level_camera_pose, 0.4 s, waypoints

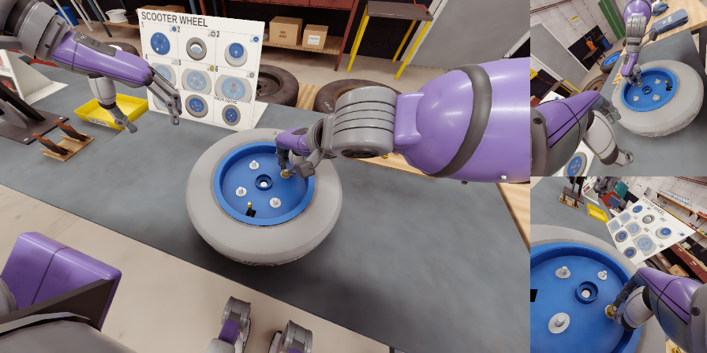R 54 336 262, 0 100 1, -52 -1 86, 0, tips 11 36 123, 19 56 125, 6 45 63, -11 43 55. L -214 212 279, 0 100 0, -93 0 -36, 60, tips 15 -9 124, 21 -85 125, 4 -84 125, -12 -85 122. Base. Head 19 55. Camera 410, 0 81 58, 100 0 0
R513584315500600501448499586000t500500500i500500500m500500500r500500500 L447553320500600500407500464060t500500500i500500500m500500500r500500500 B500500500 E500500

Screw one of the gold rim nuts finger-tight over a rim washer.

R512584315500600501448499585000t500499500i499501500 L446553320500600500407500464060r500501500
